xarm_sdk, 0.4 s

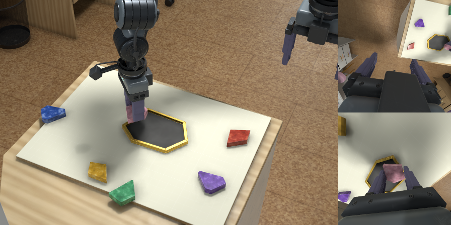R 414 -445 72, 0 0 -100, -68 -73 0, 49. L 389 -46 340, 0 0 -100, 0 -100 0, 94. Camera 1213 38 955, -65 -31 -69, -44 90 0
right.set_servo_cartesian([414.2, -445.3, 72.4, 179.8, 0.0, -43.1])
right.set_gripper_position(447)
left.set_servo_cartesian([389.2, -45.7, 339.8, -179.9, 0.0, 0.0])
left.set_gripper_position(850)

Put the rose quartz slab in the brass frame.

right.set_servo_cartesian([429.1, -433.6, 60.5, 180.2, -0.2, -25.5])
right.set_gripper_position(353)
left.set_servo_cartesian([389.4, -45.4, 339.9, -180.0, 0.0, 0.1])
